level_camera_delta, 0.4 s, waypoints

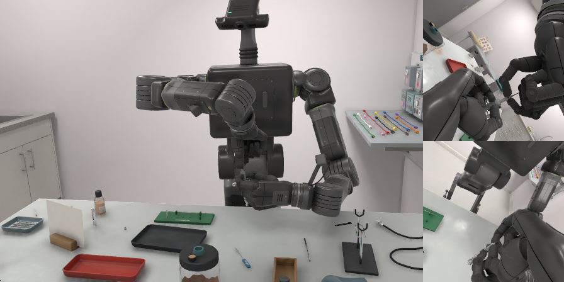R 70 308 940, 0 100 4, 35 -4 94, 0, tips 17 37 105, 19 54 108, 7 45 63, -10 43 56, -22 42 51. L 60 329 943, -69 -18 70, 71 0 70, 0, tips 18 -35 106, 19 -55 108, 7 -45 63, -10 -43 56, -22 -42 51. Base. Camera 502, -1 24 97, 100 4 0

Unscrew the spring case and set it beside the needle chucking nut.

R500500502501456501500t501506497i501492495m500500500r500500500l501499501 L501500500499500499500t503480488i505521482m500501500r500501501l501500500 B500500500
